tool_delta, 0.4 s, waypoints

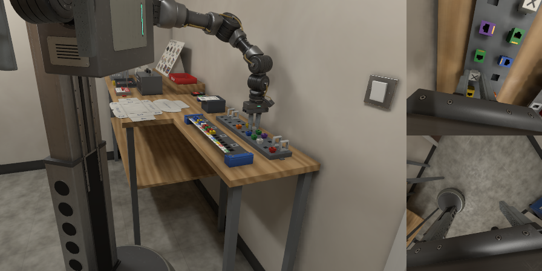R -160 32 310, 0 100 0, -24 0 -97, 110. L 250 439 1231, 0 100 0, -93 0 -37, 23. Base. Camera 479, 1 37 93, 100 -3 0

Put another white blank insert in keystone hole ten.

R500500500 L500500488500501500489 B501500500
